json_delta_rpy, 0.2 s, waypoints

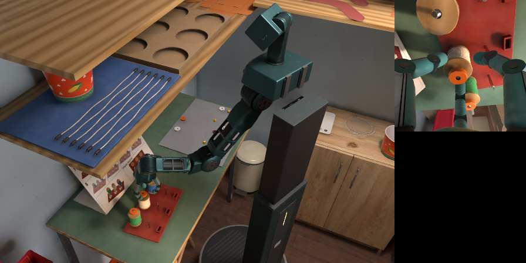R 288 421 987, 0 1 -100, -97 26 0, 52, tips 0 -31 152, 27 16 153, -35 20 154. Base. Camera -609 916 2223, 56 -50 -66, -66 -75 1

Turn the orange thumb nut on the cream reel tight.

{"arm": {"position": {"x": 19.5, "y": 18.8, "z": -1.2}, "rotation": {"roll": -0.3, "pitch": 0.0, "yaw": -0.3}, "grip": 0.30, "thumb": {"thumb_x": 0.0, "thumb_y": -0.6, "thumb_z": 0.0}, "index": {"index_x": 0.0, "index_y": -0.2, "index_z": 0.0}, "middle": {"middle_x": 8.2, "middle_y": -4.6, "middle_z": -1.9}}, "base": {"forward": 0.1, "left": 0.0, "turn_left": 0.0}}
